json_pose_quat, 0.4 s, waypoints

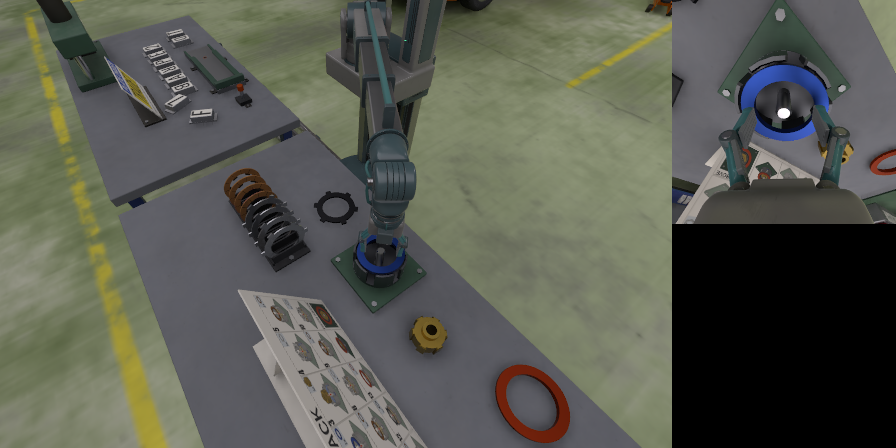R 559 714 99, 0 1 -100, -71 71 1, 72. Base. Camera 862 976 735, -33 -49 -81, -82 58 -2
{"arm": {"position": [0.559, 0.714, 0.099], "rotation": [0.000, 0.384, -0.924, -0.003], "gripper": 0.072}, "base": [0.000, 0.000, 0.000]}

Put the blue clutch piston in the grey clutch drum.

{"arm": {"position": [0.559, 0.714, 0.091]}}
